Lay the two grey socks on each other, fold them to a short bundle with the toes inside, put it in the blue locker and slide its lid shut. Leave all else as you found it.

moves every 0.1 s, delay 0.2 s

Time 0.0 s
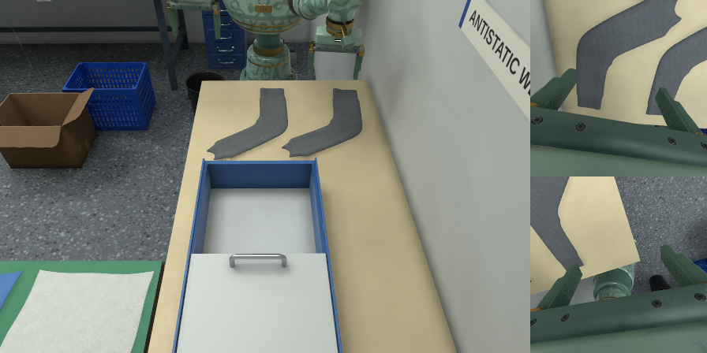C546 R450636515500600499401500513110e392568557 L544651486500600499401500512110e527625551

hold
B500498502
B502492508
B504483515
R498500500 B506474523
L498499500 B507466530
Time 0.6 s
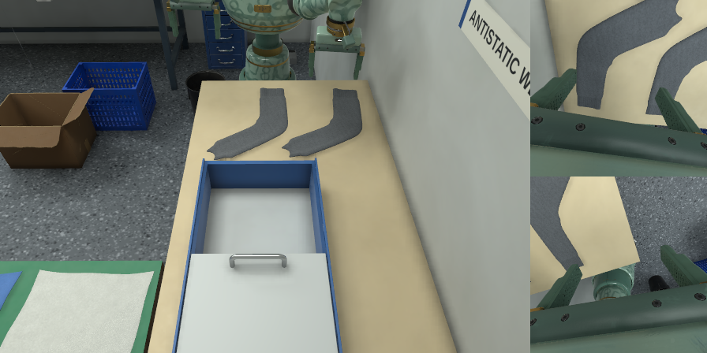C546 R449636514500600499401500511110e390568554 L545651487500600499401500510110e525625551

L499499501 B509458537
B511452543
B513447549
B515442553
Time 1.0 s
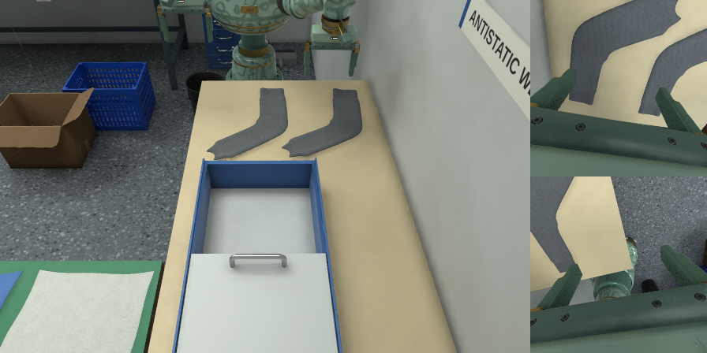C546 R443636507500600499400500501110e381568541 L541651490500600499400500500110e515625552

B516438556
B517435558
B517434559
B517434560
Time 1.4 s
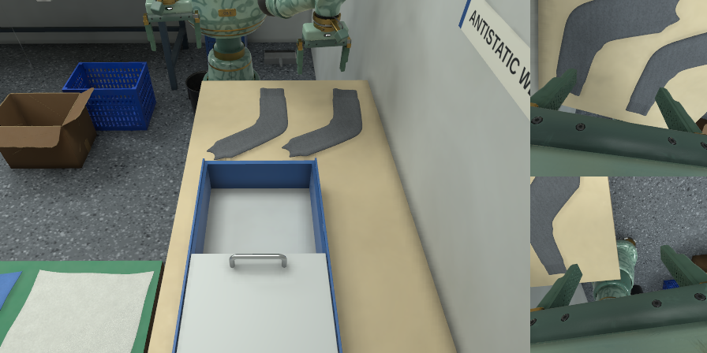C546 R436636495500600499401500484110e369568518 L535651494500600499401500483110e500625551

B516435559
B516437557
B515440554
B514444551
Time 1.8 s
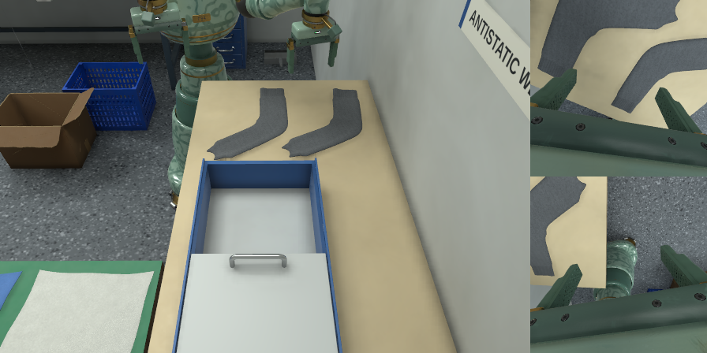C546 R431636481500600500406500467110e361568493 L529651498500600499406500467110e484625547

B512449546
B510456540
B508463533
B507470526
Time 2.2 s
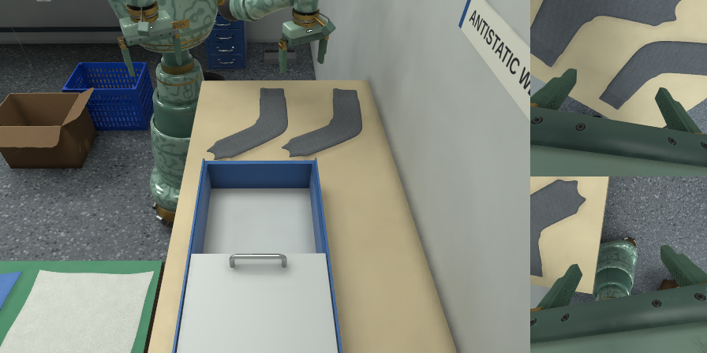C546 R429636469500600500411500455110e358568472 L523651499500600499411500454110e472625543

B505478519
B503487512
hold
hold
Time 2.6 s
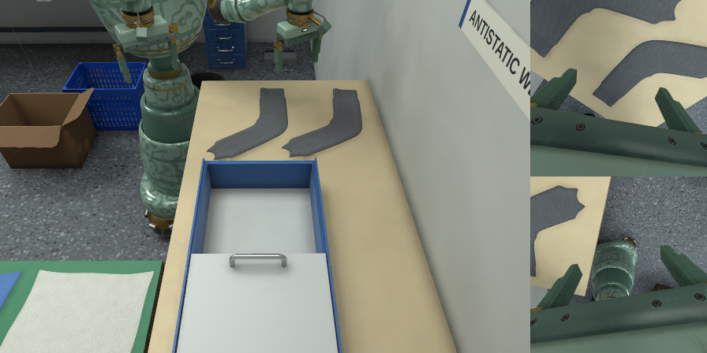C546 R428636464500600500414500449110e357568462 L521651500501600499414500449110e467625540

hold
hold
hold
hold
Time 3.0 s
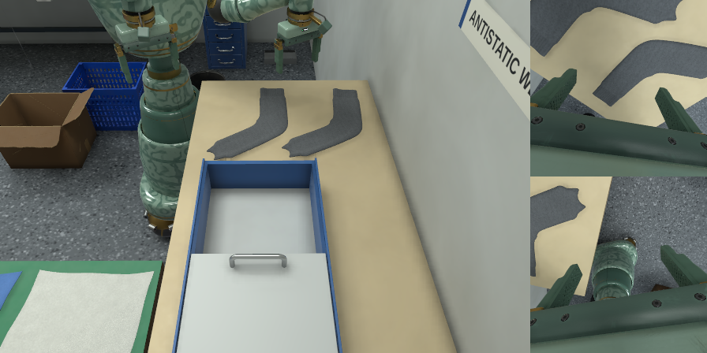C546 R429636464500600500414500449110e357568462 L521651500500600499414500448110e467625540

L501499502500500499500
L504498503500500497500
L507496504501499495500
L510494506502499492500e500503503
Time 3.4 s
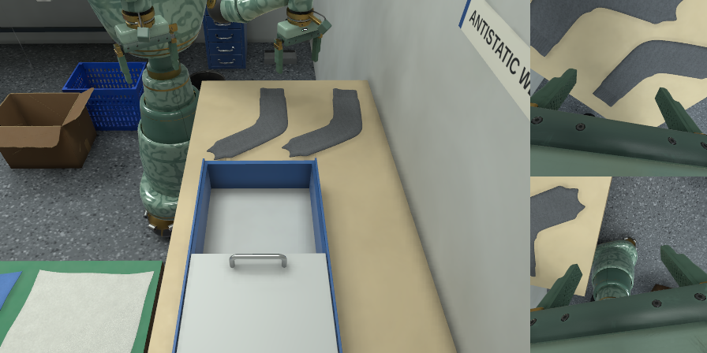C546 R429636464500600500414500449110e357568462 L522650500502600499414502448110e467626540

L514492508502499489500e499505504
L516489510501499486500e500507506
L518486510501499484500e500509508
L520481509501500481500e501510509
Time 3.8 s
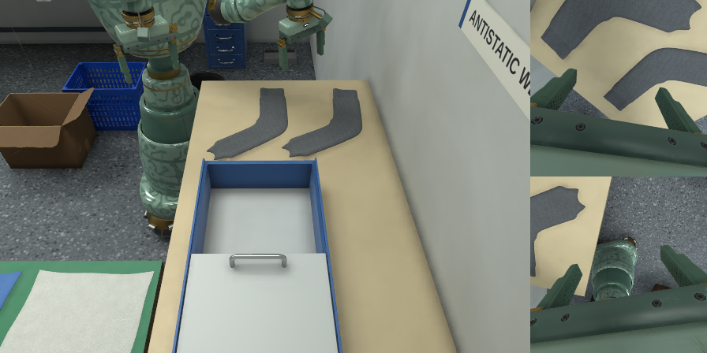C546 R429636464500600500414500449110e357568462 L527647504517598502417516447110e468628542

L521478508500500478500e501512511
L520472505498500475500e501513513
L518467502496501473500e501514514
L513461498494504471500e500515516
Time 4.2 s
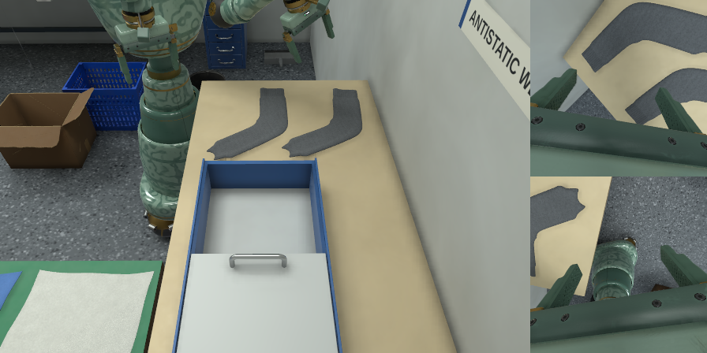C546 R429636464500600500414500449110e357568462 L536638507547588502426541447110e468633547

L508455494492506469500e500516518
L503451491494510467500e502516520
L500449489502515464500e506516522
L500449488519519458500e513514523
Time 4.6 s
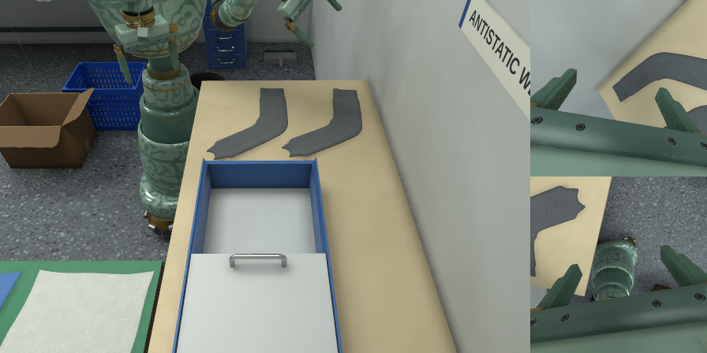C546 R429636464500600500414500449110e357568462 L540620505580559489445565447110e468639554

L502450486542519451500e521512524
L501456483560514447500e526509523
L496464479570506446500e528506522
L489473474573499445500e529504522
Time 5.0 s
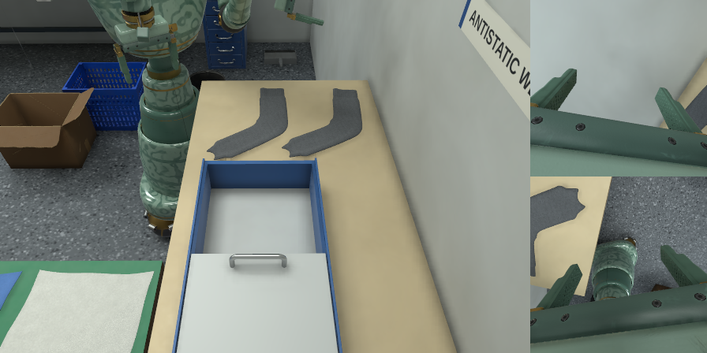C546 R429636464500600500414500449110e357568462 L540599499598505482495600504110e475644563

L481483468574494443500e530502523
L473496462574489440500
L466512457573486435500
L458531453572485429500
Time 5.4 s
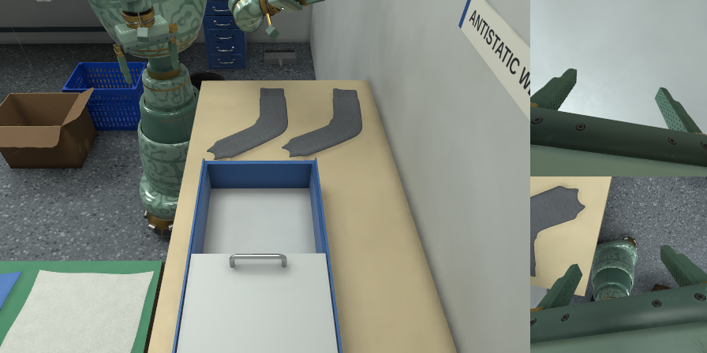C546 R429636464500600500414500449110e357568462 L532591485582455465549523584110e487645572

L451548449567490425500e534492522
L446555449555502433500e536486514
L444547453540517452500
L442532459530529474500
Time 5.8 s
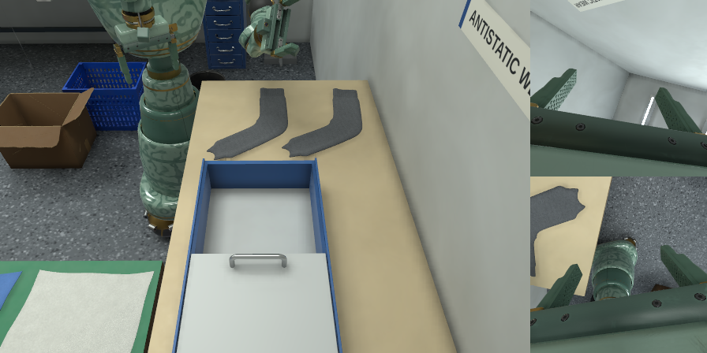C546 R429636464500600500414500449110e357568462 L512609464533447422500417556110e499642580

L440522468526534490500
L441519480527534496500
L445522493529532498500e525469485
L452526505530530497500e526466486
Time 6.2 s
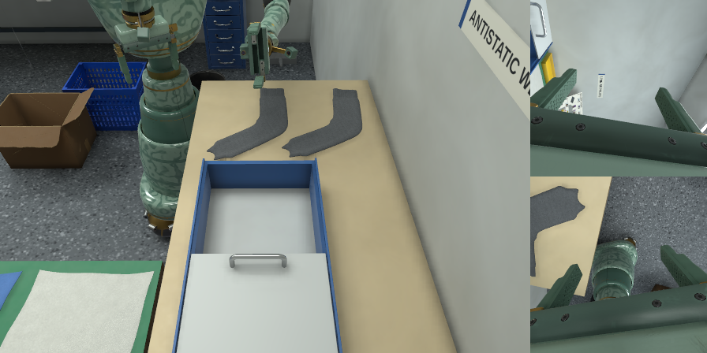C546 R429636464500600500414500449110e357568462 L487621450483481403495402520110e510632575

L462530515531526496500e524465487
L470529525531524495500e521466489
L480528532532521494500
L489526538531518492500
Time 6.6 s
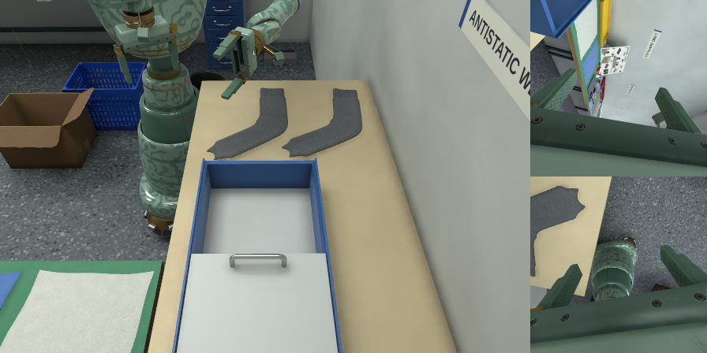C546 R429636464500600500414500449110e357568462 L469633455447523418491403478110e519619570

L496522541530516491500
L501517543528514490500
L504511543526513488500
L506505542523512485500
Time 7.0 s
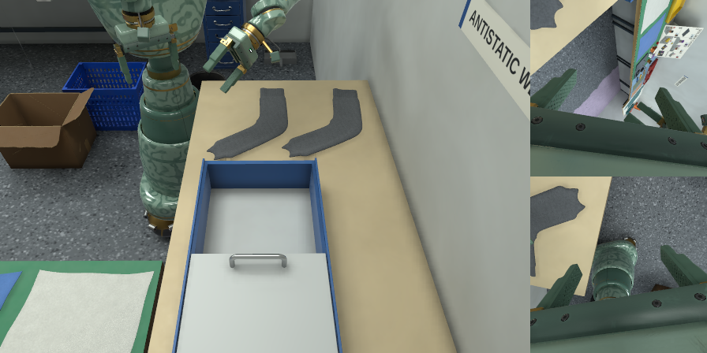C546 R429636464500600500414500449110e357568462 L466644472437560450471423444110e525607568

L509501540520510482500
L512499537517508480500e505472493
L516496532514507479500e503475493
L519494527511505478500e501476493
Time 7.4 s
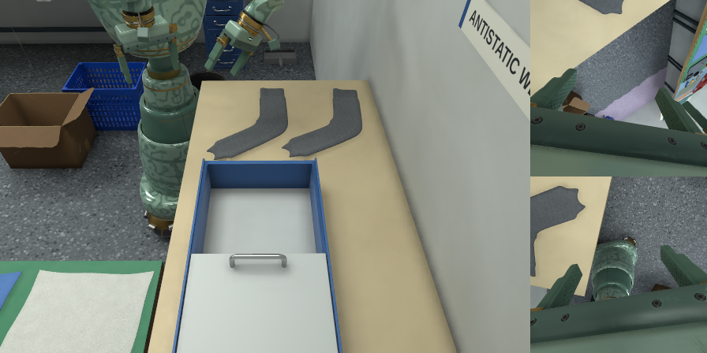C546 R429636464500600500414500449110e357568462 L470646490450584480447452430110e529595566

L521493522509504479500e501476494
L521492519507503481500e500479495
L521492515505502482500e500482496
L520491511503501484500e500483497
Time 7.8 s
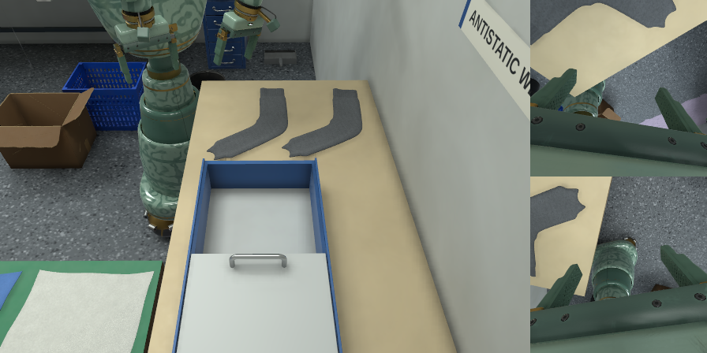C546 R429636464500600500414500449110e357568462 L478645500476597496433480428110e529586564

L516492509502500487500e500486498
L513492507502500490500e500489499
L510494505501500492500e499492498
L506496503501500495500e499495498
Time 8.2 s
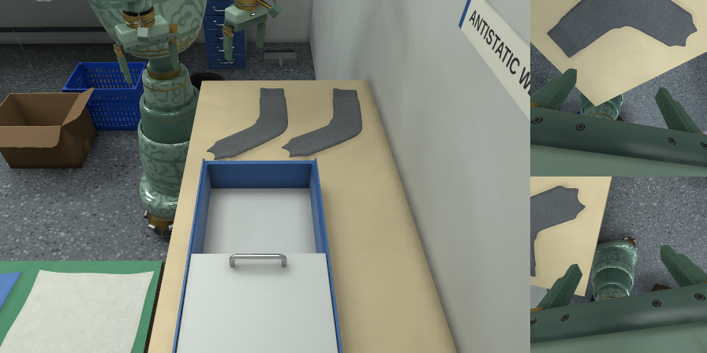C546 R429636464500600500414500449110e357568462 L485642505495600499431496428110e530580563

hold
hold
L500500500
B501499502
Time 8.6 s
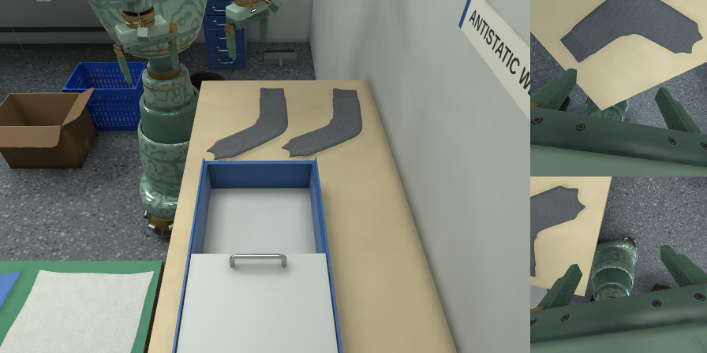C546 R429636464500600500414500449110e357568462 L487641505500600500431500428110e530579563

B503496508
B507492516
B511488524
B514485531
B517481538
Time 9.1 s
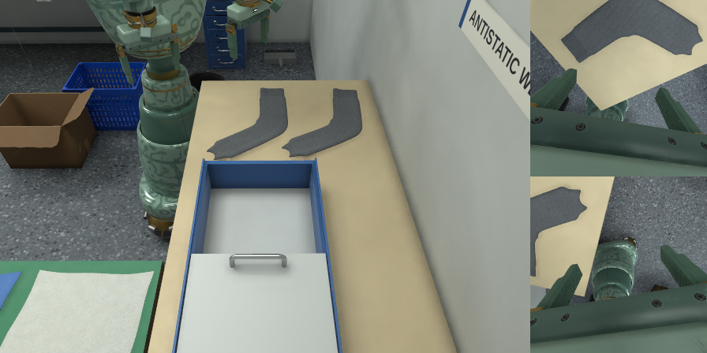C546 R431636463500600499416500446110e361568456 L488641505500600500433500426110e529579565

B520478545
B523476550
B525474554
B527472558
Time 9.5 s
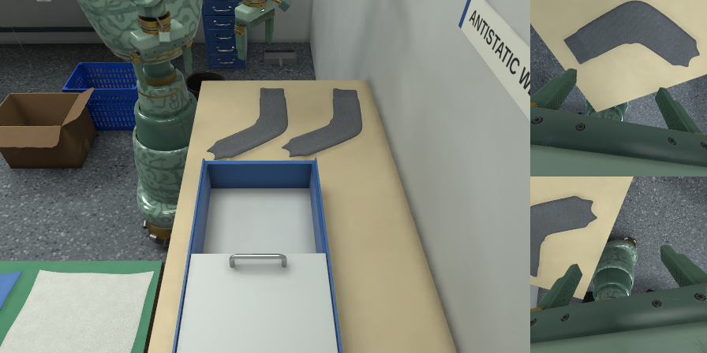C546 R442636456500600500423500437110e374568440 L493641505500600500442500418110e527579569

B528471560
B528471561
B528471562
B528471561
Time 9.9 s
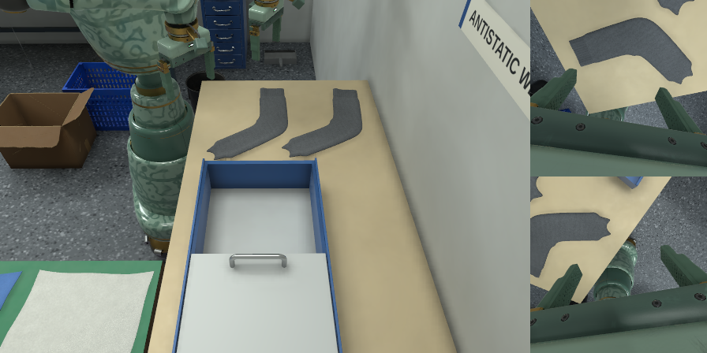C546 R459636448500600500434500425110e396568421 L501641505500600500457500410110e523579574

B527471558
B525473555
B523475551
B521478546
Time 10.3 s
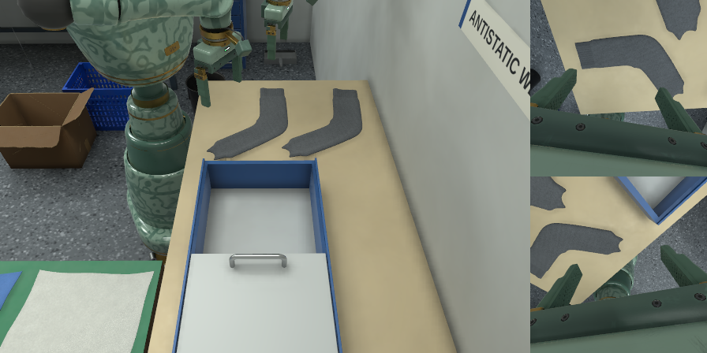C546 R478636443500600500449500414110e419568406 L509641507500600500474500404110e518579579

B519481541
B515484534
B512487526
B508490518
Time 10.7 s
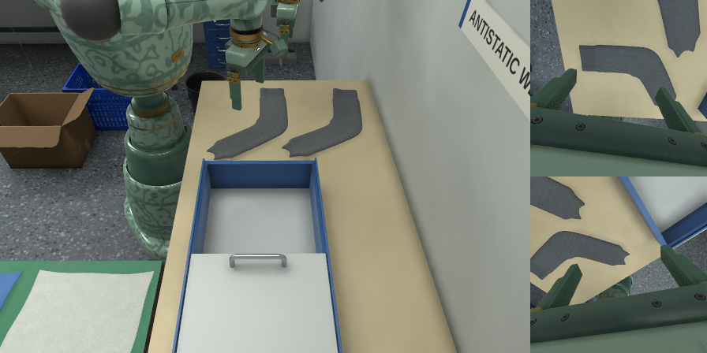C546 R492636442500600500461500408110e438568398 L515641510500600500486500401110e515579582

B504495510
hold
hold
hold
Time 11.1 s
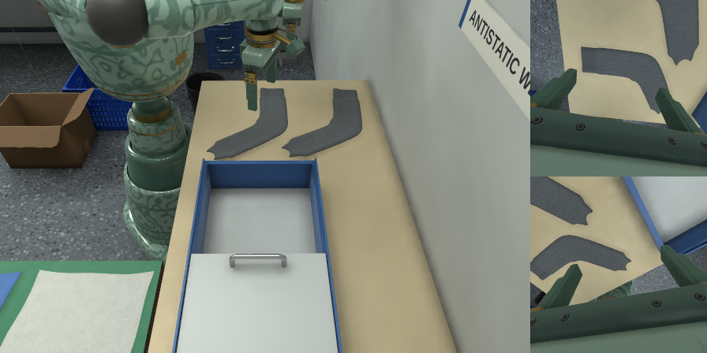C546 R497636442500600500465500406110e443568396 L517641511500600500491500400110e514579583

hold
hold
hold
hold
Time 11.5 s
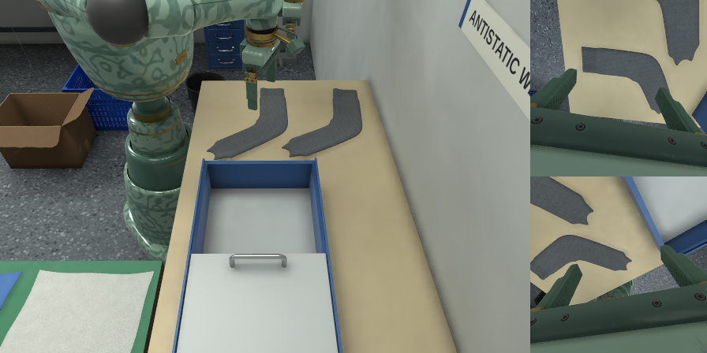C546 R497636443500600500465500406110e443568396 L517641511500600500491500400110e514579583

R505508505500505500460 L511506505500500500460
R511517509500511500460 L524514510500500500460
R517526514500516500460 L536521516500499500460
R521531518500520500466 L542525519500499500468
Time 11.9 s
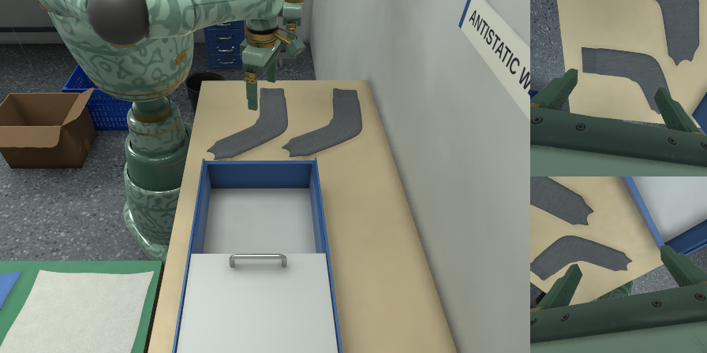C546 R498638444500600500460500408086e446570398 L520643512500600500491500400077e513581584

R522535520500522500500 L545527520
R522536520500522500500 L545527520
R522537519500521499500 L545527520
R521538518500520499500 L545527519500499499500
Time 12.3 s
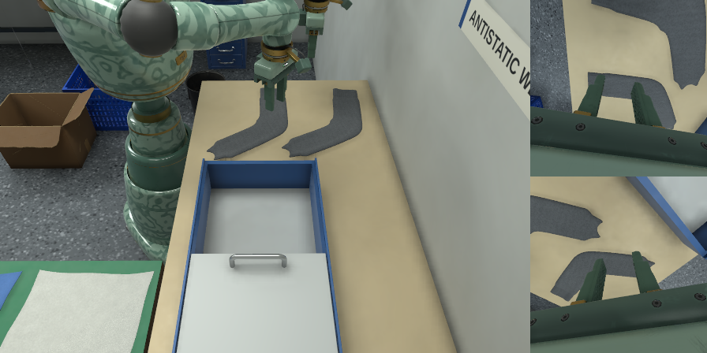C546 R507652451499600500435499424037e455581407 L538653520499600500492500400038e512588586

R518540515500518499500 L543531518
R515541513500515499500 L539536517
R511543509500511499500 L531542513
R507542506500507499500 L521546509
